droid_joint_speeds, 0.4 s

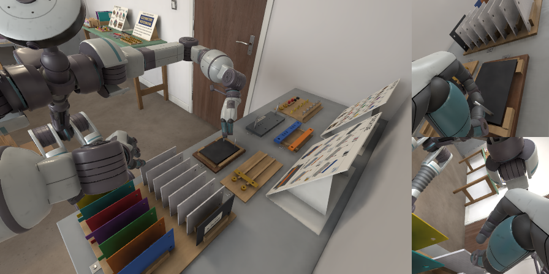R joints 136 44 -98 114 -26 66 65, 523 27 141, -5 56 -83, -92 29 26, 4, tips 21 40 153, 24 76 155, 9 54 93. L joints 117 94 -83 118 116 -49 -45, 599 421 48, 14 -7 -99, -54 83 -14, 0, tips 24 -46 133, 29 -66 135, 9 -56 79. Torso joints 273. Base. Camera 948 -196 584, -47 63 -62, 77 64 6

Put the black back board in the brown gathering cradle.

[0.00, 0.00, 0.00, 0.00, 0.00, 0.00, 0.00, 0.96, 0.000, 0.000, 0.000, 0.000, 0.000, 0.000, 0.000, 0.000, 0.000, -0.01, 0.01, 0.00, -0.01, 0.00, -0.01, -0.02, 1.00, 0.002, -0.003, 0.000, 0.000, 0.000, 0.000, 0.000, 0.000, 0.000, 0.000, 0.000, 0.000, 0.000]
